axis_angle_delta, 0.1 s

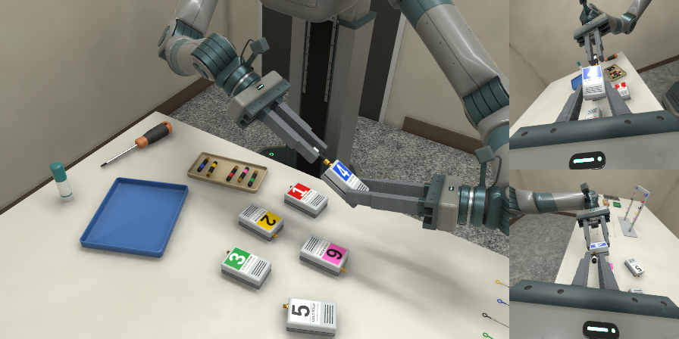R 559 398 176, -7 89 -46, 100 8 2, 18. L 563 495 139, 29 -94 -19, -93 -22 -31, 49. Camera 1135 745 702, -58 -49 -65, -65 76 0

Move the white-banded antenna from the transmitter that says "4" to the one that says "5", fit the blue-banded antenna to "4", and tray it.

right position: 0.0 0.0 0.0; rotation: -0.16 0.89 -0.42 1.2
left position: 0.0 0.0 0.0; rotation: -0.98 -0.20 0.01 0.1; gripper: 3.9
